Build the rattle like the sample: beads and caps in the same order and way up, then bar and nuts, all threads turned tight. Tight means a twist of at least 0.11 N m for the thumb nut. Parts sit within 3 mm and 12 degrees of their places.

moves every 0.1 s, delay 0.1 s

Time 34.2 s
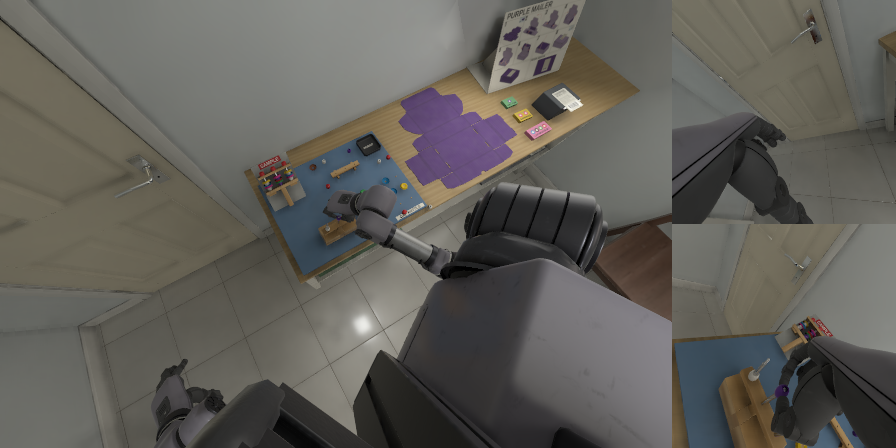C571 R503688320500600500410500543005t516531608i522557610m505544566r488541559l473539554e590644264 L415673206500600500586500449096t515512623i526395624m505394625r484394622l460398603e505650161

R500519500
R500523499
R500520500
R500516500
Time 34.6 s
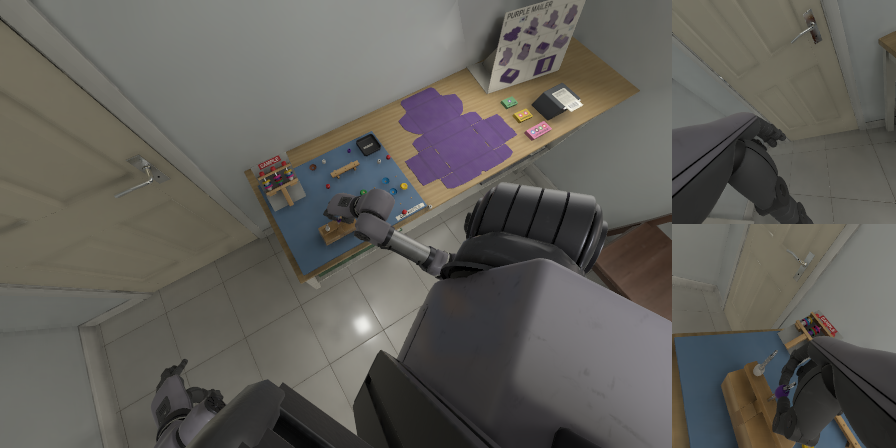C571 R503695320500600500410500543004t514531608i522557610m505544566r488541559l473539554e589644262 L415673206500600500586500449096t515512623i526395624m505394625r484394622l460398603e505650161

R500510500
R500505500
hold
hold
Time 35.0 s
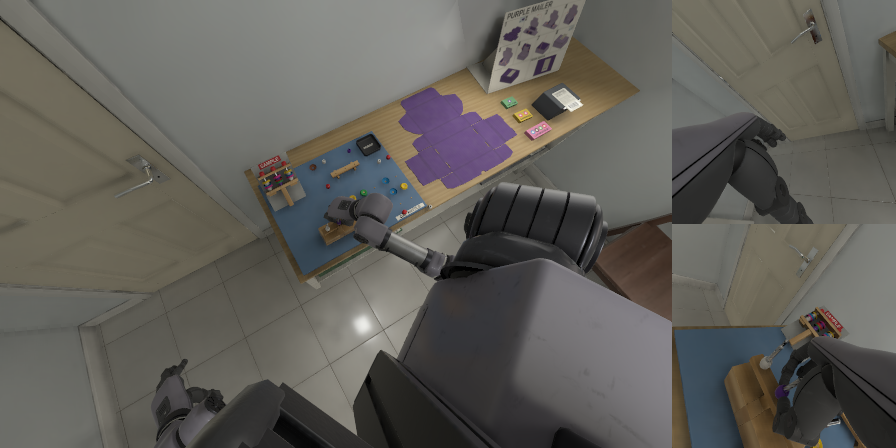C571 R503699320500600500410500543004t514531608i522557610m505544566r488541559l473539554e589644262 L415673206500600500586500449096t515512623i526395624m505394625r484394622l460398603e505650161

hold
Rt501502500i500498499
Rt500501500i500499500
Rt500499500i500501500
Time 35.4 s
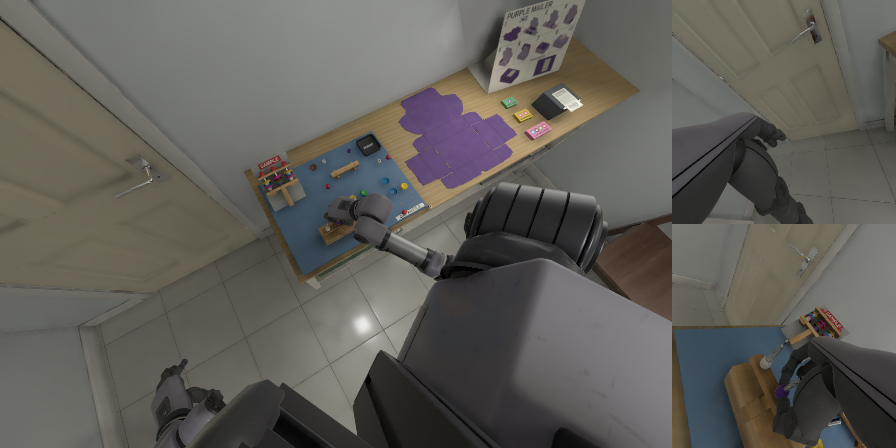C571 R503699320500600500410500543005t514531608i522557610m505544566r488541559l473539554e589644262 L415673206500600500586500449096t515512623i526395624m505394625r484394622l460398603e505650161

hold
Rt500499499i500501499
Rt500498500i500502500
Rt500495500i500506500
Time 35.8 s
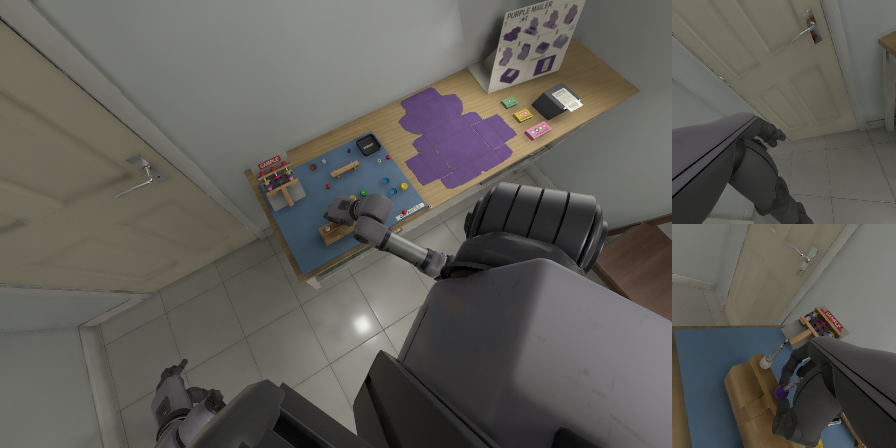C571 R503699320500600500410500543007t514529608i522558610m505544566r488541559l473539554e589644262 L415673206500600500586500449096t515512623i526395624m505394625r484394622l460398603e505650161

Rt501493501i501509500m500500504r500499503l500499503
Rt501496500m500500506r500499505l500499504
Rt501499500m500500506r500499505l500499504
Rt501502500m500500504r500500504l500499503
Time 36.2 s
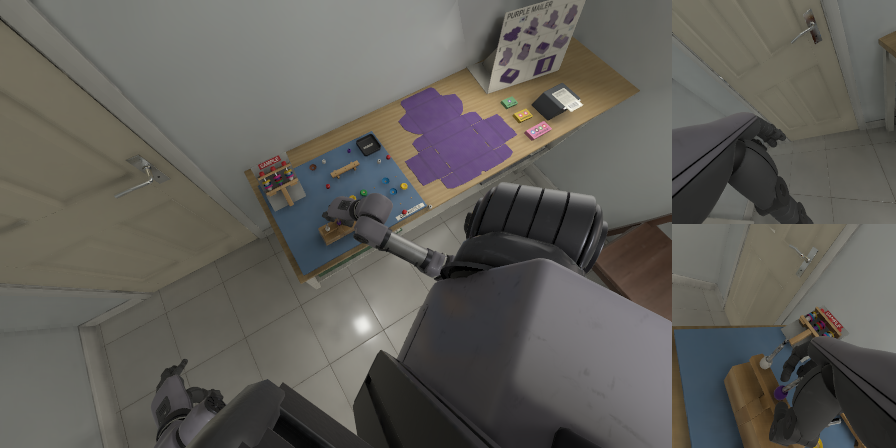C571 R503699320500600500410500543016t515524609i523566610m505544569r489540562l473538556e589644262 L415673206500600500586500449096t515512623i526395624m505394625r484394622l460398603e505650161

hold
Rm500500502
R500499500m500500501
R500498500
R500496500
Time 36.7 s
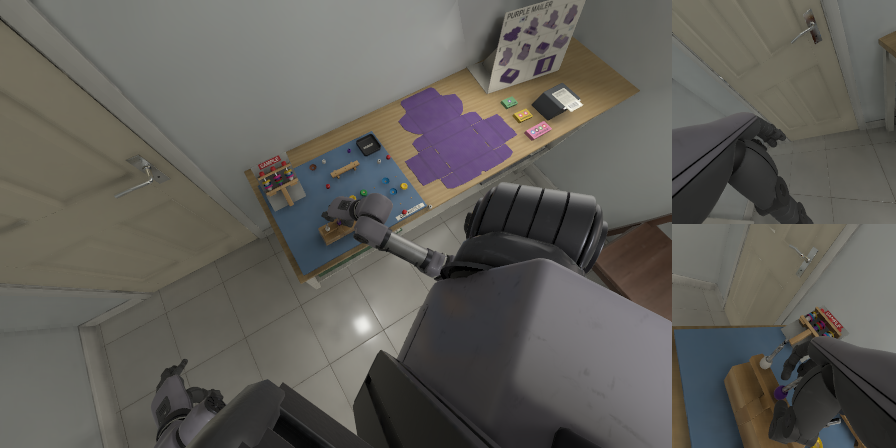C571 R503699320500600500410500543015t515525609i523568610m505544574r489540566l473537559e589644262 L415673206500600500586500449096t515512623i526395624m505394625r484394622l460398603e505650161

R500492500
R500487500
R500478503
R499466508500501500500
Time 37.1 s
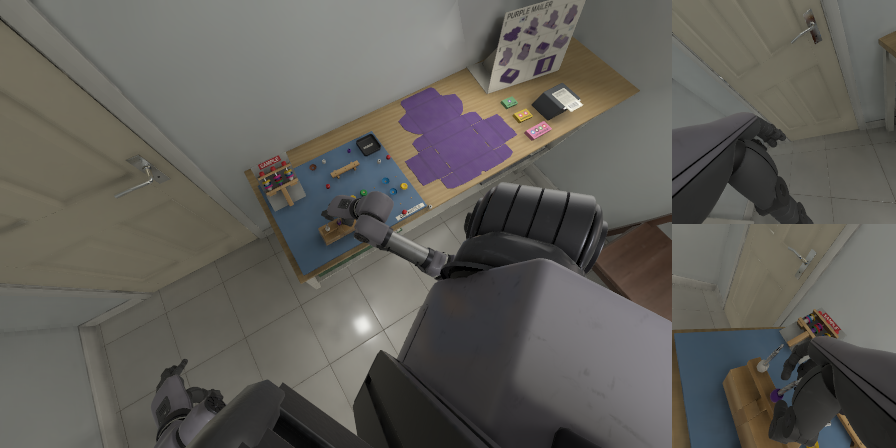C571 R503695320500600500410500544015t515525609i523568610m505544574r489540566l473537559e590644263 L415673206500600500586500449096t515512623i526395624m505394625r484394622l460398603e505650161

R497462520500504500500
R494468534500508500500
R492480545500511500500
R491494551500512500500
